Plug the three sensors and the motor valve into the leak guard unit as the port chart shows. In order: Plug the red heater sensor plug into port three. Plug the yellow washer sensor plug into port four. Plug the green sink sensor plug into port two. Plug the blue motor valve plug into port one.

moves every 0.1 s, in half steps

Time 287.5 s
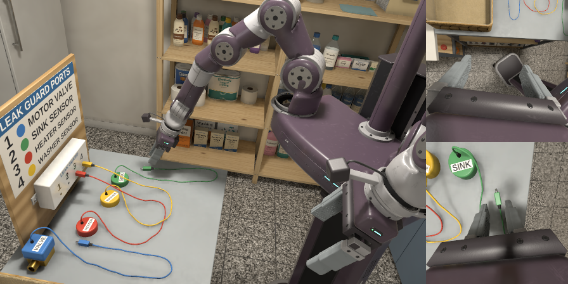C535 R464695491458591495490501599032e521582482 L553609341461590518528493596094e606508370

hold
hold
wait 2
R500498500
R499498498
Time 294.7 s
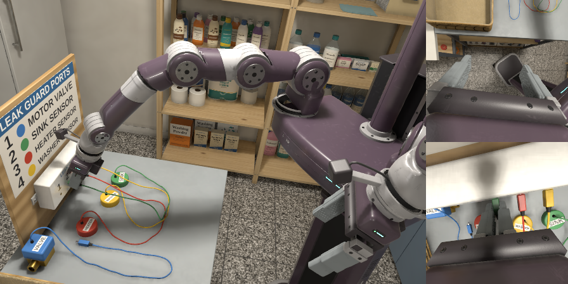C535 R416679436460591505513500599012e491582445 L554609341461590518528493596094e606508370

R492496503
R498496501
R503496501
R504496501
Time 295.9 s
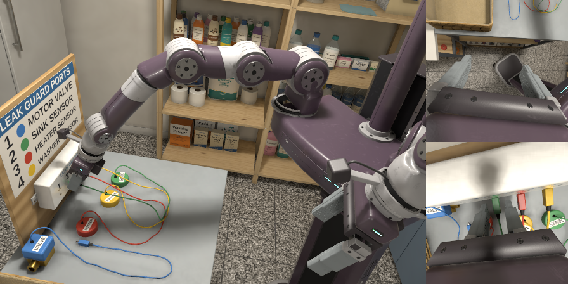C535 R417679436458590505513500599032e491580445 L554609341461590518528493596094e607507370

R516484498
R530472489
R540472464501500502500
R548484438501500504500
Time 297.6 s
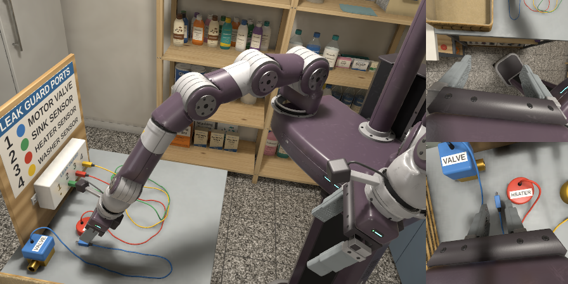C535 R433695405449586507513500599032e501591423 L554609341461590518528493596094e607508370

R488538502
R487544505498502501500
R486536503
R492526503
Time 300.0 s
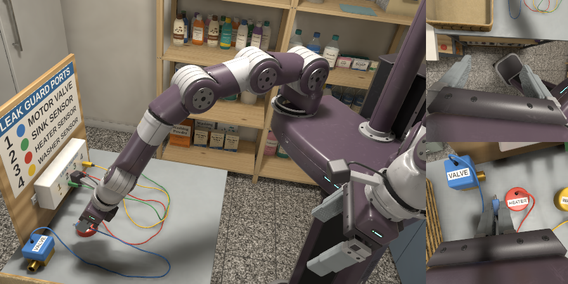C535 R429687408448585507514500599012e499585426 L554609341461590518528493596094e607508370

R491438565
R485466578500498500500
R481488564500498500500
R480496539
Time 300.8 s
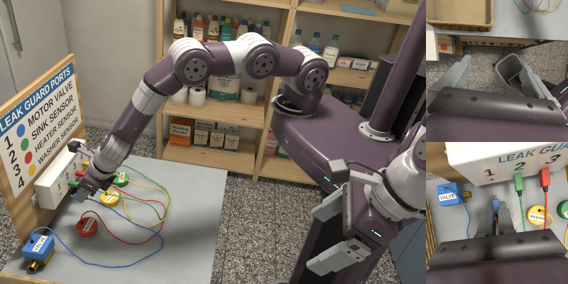C535 R424679423449586507513500599012e496576435 L553609341461590518528493596094e607508370

hold
R488498502
R476496504
R472496506
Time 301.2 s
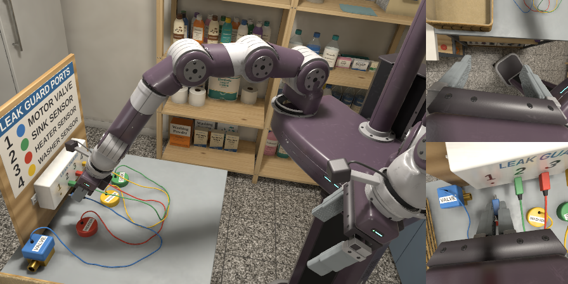C535 R421679424449586507513500599012e495578436 L554609341461590518528493596094e607508370

R474496505
R482496502
R485496501
R490498502
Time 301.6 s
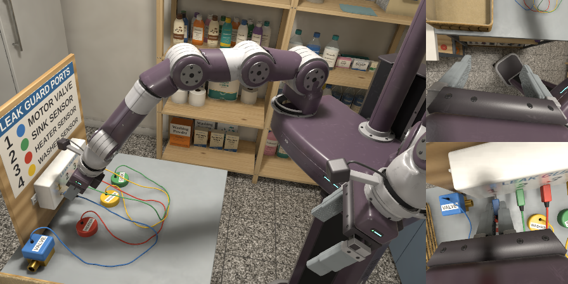C535 R417679425449586507513500599012e494581437 L553609341461590518528493596094e607507370

R488496502
R484494504
R482494504
R478494504499500503500
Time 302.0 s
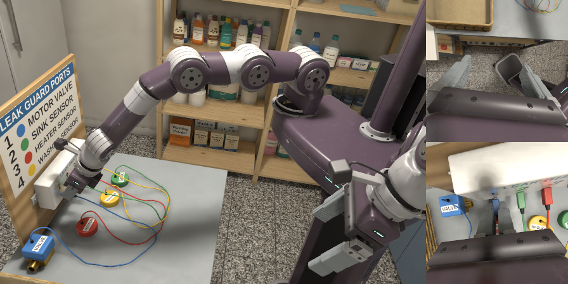C535 R416679425450586507513500599012e493583437 L554609341461590518528493596094e607508370

R476494504
hold
hold
hold
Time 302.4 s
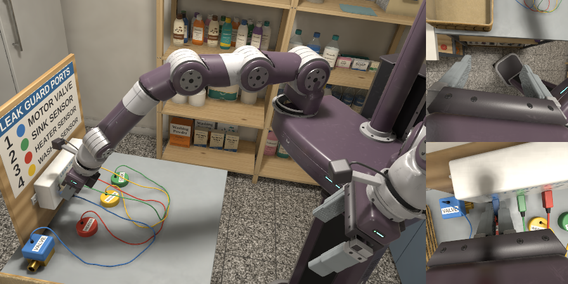C535 R414679425450587506512500599012e493584438 L554609341461590518528493596094e606508370

hold
R492496503
R499496503
R503496501
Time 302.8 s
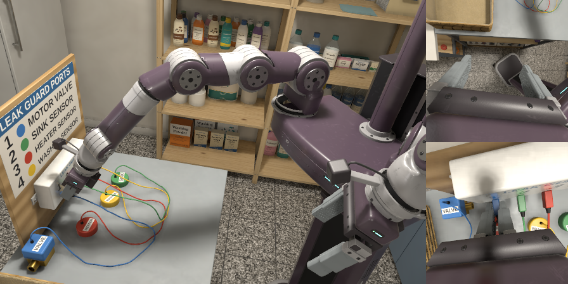C535 R414679425449586506512500599012e493584438 L553609341461590518528493596094e606508370

R507496502
hold
R507496502
hold
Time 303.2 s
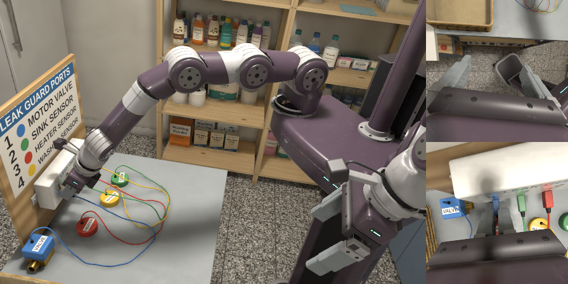C535 R414679425449586506512500599012e493582438 L553609341461590518528493596094e607507370

hold
R507496502500500500520
hold
hold
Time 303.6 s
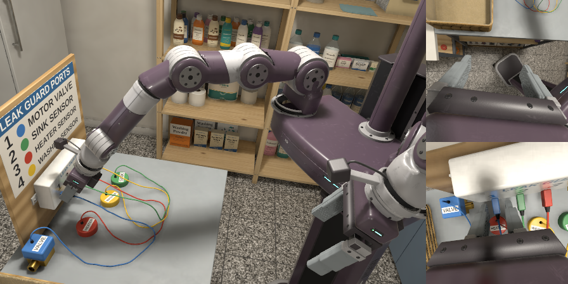C535 R415679425449586506512500599032e493582438 L554609341461590518528493596094e607507370

hold
R504496501
R515480499
R531458497500502500540
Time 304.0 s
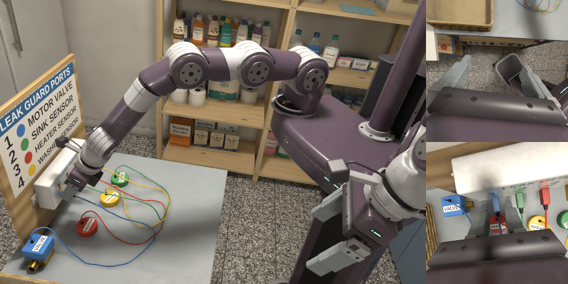C535 R417676425449586506512501599032e494580437 L553609341461590518528493596094e607508370

R557442494500502500540
R578432491502500499540
R586432490502500499522
R584440491
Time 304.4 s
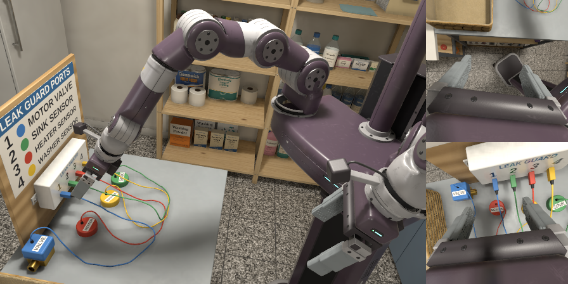C535 R431662422448585507513500599093e500561435 L554609341461590518528493596094e607507370

R568458495
R550472497
R528488501
R511496502
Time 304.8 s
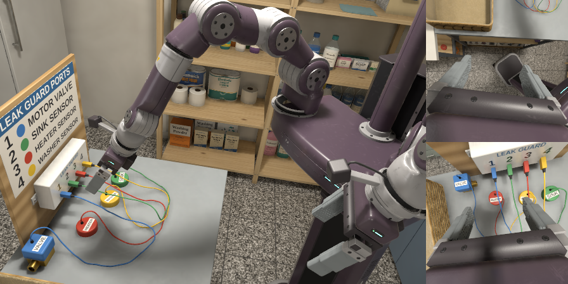C535 R440657421448585507513500599093e506551434 L554609341461590518528493596094e606508370

hold
R503500503
hold
hold
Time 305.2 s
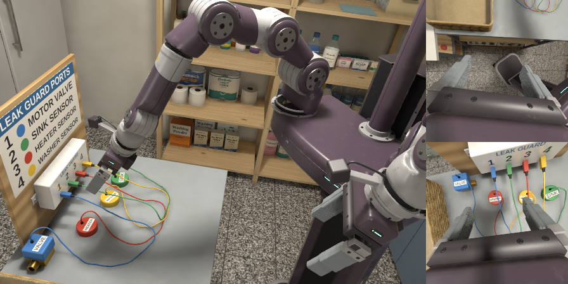C535 R440658422449586507513500599093e506551434 L553609341461590518528493596094e606508370

hold
hold
hold
hold
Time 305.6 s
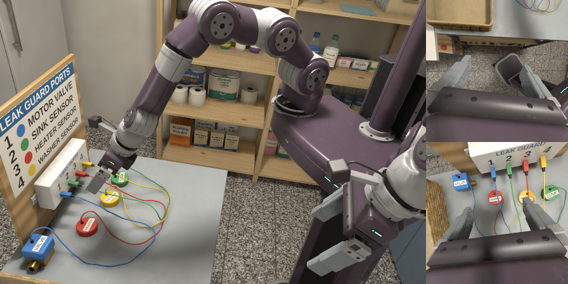C535 R440658422449586507513500599093e506551434 L553609341461590518528493596094e606508370

hold
hold
hold
hold
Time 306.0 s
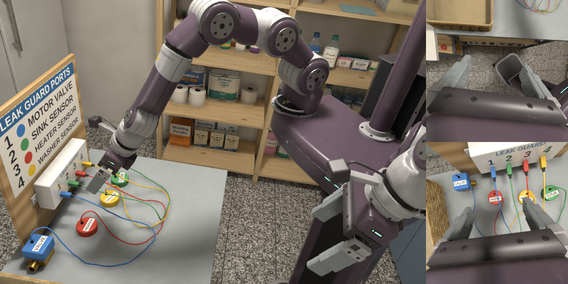C535 R440658422449586507513500599093e506551434 L554609341461590518528493596094e606508370

done
